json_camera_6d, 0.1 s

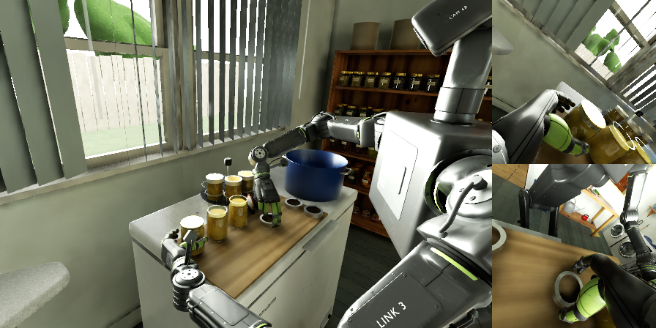R 86 188 944, -4 94 33, 33 33 -89, 79, tips 15 0 125, 24 93 126, 6 94 125, -10 41 66, -22 39 59. L -162 211 755, 28 -11 95, 96 14 -26, 78, tips 15 -2 126, 21 -94 126, 4 -96 125, -12 -96 122, -27 -96 106. Base. Camera 527, 4 -94 -34
{"right": {"position": [0.086, 0.188, 0.944], "rotation": [0.944, -0.074, 0.322, 0.328, 0.327, -0.886], "gripper": 0.079, "thumb": [0.015, 0.000, 0.125], "index": [0.024, 0.093, 0.126], "middle": [0.006, 0.094, 0.125], "ring": [-0.010, 0.041, 0.066], "little": [-0.022, 0.039, 0.059]}, "left": {"position": [-0.162, 0.211, 0.755], "rotation": [0.103, -0.985, -0.141, 0.955, 0.138, -0.262], "gripper": 0.078, "thumb": [0.015, -0.002, 0.126], "index": [0.021, -0.094, 0.126], "middle": [0.004, -0.096, 0.125], "ring": [-0.012, -0.096, 0.122], "little": [-0.027, -0.096, 0.106]}, "base": [0.000, 0.000, 0.000]}

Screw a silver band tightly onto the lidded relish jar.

{"right": {"position": [0.086, 0.196, 0.947], "rotation": [0.944, -0.073, 0.322, 0.328, 0.328, -0.886], "gripper": 0.071, "thumb": [0.015, 0.005, 0.125], "index": [0.024, 0.090, 0.126], "middle": [0.006, 0.090, 0.125], "ring": [-0.010, 0.041, 0.066], "little": [-0.021, 0.039, 0.059]}, "left": {"position": [-0.158, 0.209, 0.768], "rotation": [0.104, -0.985, -0.139, 0.956, 0.138, -0.261], "gripper": 0.078, "thumb": [0.015, -0.002, 0.124], "index": [0.021, -0.090, 0.126], "middle": [0.004, -0.090, 0.125], "ring": [-0.012, -0.091, 0.122], "little": [-0.028, -0.092, 0.108]}, "base": [0.000, 0.000, 0.000]}
